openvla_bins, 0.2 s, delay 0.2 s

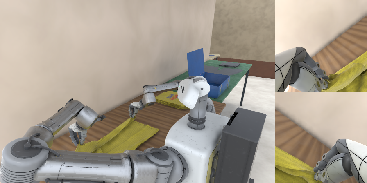R -40 187 1376, -16 85 50, -75 -43 49, 0, tips 17 43 135, 26 55 136, 9 56 136, -11 51 131. L -299 262 937, -4 91 41, 76 30 -57, 0, tips 17 -43 134, 26 -56 136, 6 -54 136, -11 -51 132. Base. Camera 741, -2 -93 -36

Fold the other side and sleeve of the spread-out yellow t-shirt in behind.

122 125 132 123 130 123 1 128 128 128 128 128 128 128 128 128 128 128 128 112 119 140 127 123 125 0 128 128 128 128 128 128 128 128 128 128 128 128 128 128 128
